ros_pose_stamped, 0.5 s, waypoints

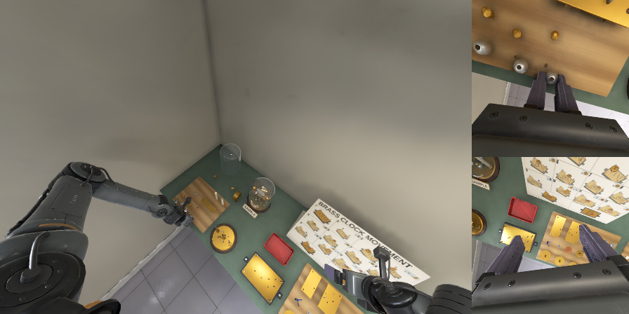R 404 -248 347, 24 9 -97, 35 -94 0, 94. L 286 398 23, 21 -1 -98, -4 -100 0, 20. Base. Camera 221 40 967, 49 32 -81, 55 -84 0
right_pose: {position: {x: 0.4044, y: -0.2482, z: 0.3472}, orientation: {x: -0.976, y: -0.174, z: -0.129, w: 0.024}}
right_gripper: {position: 0.0940}
left_pose: {position: {x: 0.2864, y: 0.3977, z: 0.0227}, orientation: {x: 0.994, y: -0.022, z: 0.106, w: 0.003}}
left_gripper: {position: 0.0197}
base: {forward: 0.0000, left: 0.0000, turn_left: 0.000}

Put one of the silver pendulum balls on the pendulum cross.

right_pose: {position: {x: 0.4041, y: -0.2485, z: 0.3472}, orientation: {x: -0.976, y: -0.174, z: -0.129, w: 0.024}}
left_pose: {position: {x: 0.2860, y: 0.3887, z: 0.0542}, orientation: {x: 0.994, y: -0.022, z: 0.106, w: 0.003}}
left_gripper: {position: 0.0000}
base: {forward: -0.0004, left: -0.0003, turn_left: 0.000}
